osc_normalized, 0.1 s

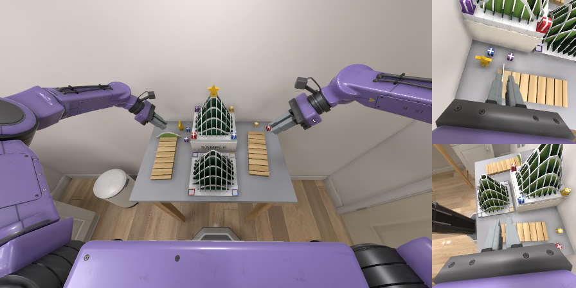R 458 -200 1131, 0 64 -77, 100 0 0, 13. L 601 257 988, 2 -56 -83, -100 -4 0, 13. Base. Head 0 54. Camera 123 1 1502, 58 0 -81, 1 -100 0

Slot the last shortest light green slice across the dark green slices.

[0.000, 0.000, 0.000, 0.000, 0.000, 0.000, 0.71, 0.000, -0.005, -0.063, 0.000, 0.000, 0.015, 0.71, 0.000, 0.000, 0.000, 0.000, 0.000]
